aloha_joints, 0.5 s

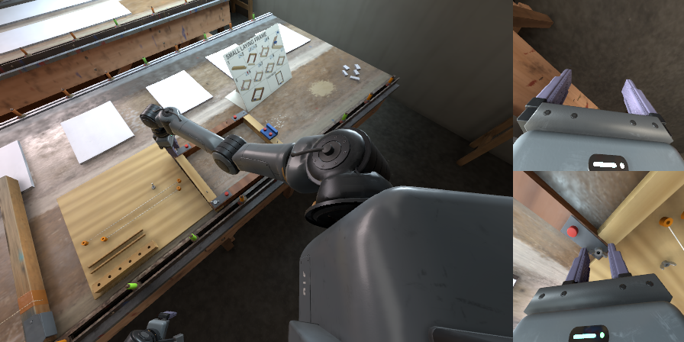R joints 45 22 20 41 -19 -90 -21, 601 -536 847, 0 0 -100, -18 98 0, 36. L joints 9 -2 -15 77 -8 -86 22, 463 128 693, 0 0 -100, 0 100 0, 94. Torso joints 448. Base. Head -83 60. Camera 168 -66 1564, 6 -49 -87, -99 -12 0
[0.149, -0.029, -0.256, 1.345, -0.132, -1.496, 0.389, 1.00, 0.777, 0.381, 0.357, 0.716, -0.329, -1.566, -0.364, 0.38, 0.448, 0.000, 0.000, 0.000, -1.451, 1.052]

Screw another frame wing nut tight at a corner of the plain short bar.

[0.147, -0.028, -0.255, 1.348, -0.133, -1.497, 0.388, 1.00, 0.836, 0.443, 0.308, 0.589, -0.656, -1.496, -0.798, 0.00, 0.447, 0.000, 0.000, 0.000, -1.451, 1.052]
